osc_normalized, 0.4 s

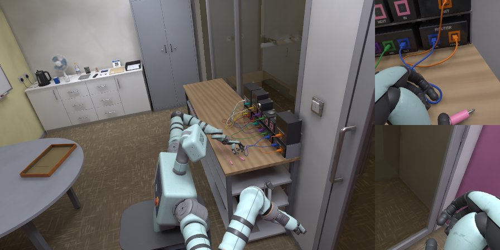R 471 -402 243, 46 24 -85, 47 -88 1, 12, tips 14 22 91, 14 57 92, 6 36 62. L 537 310 40, 20 -55 -81, -94 -34 1, 12, tips 14 -22 90, 14 -57 92, 5 -36 62. Base. Camera 106 -897 1013, 8 87 -49, 98 -17 -13

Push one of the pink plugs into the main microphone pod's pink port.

[0.002, -0.002, -0.002, 0.000, 0.000, 0.000, 0.68, 0.000, 0.000, 0.000, 0.000, 0.000, 0.000, 0.000, 0.000, 0.000, 0.045, -0.114, -0.199, 0.001, 0.001, 0.023, 0.69, 0.000, 0.000, 0.000, 0.000, 0.000, 0.000, 0.000, 0.000, 0.000, 0.000, 0.002, 0.000]
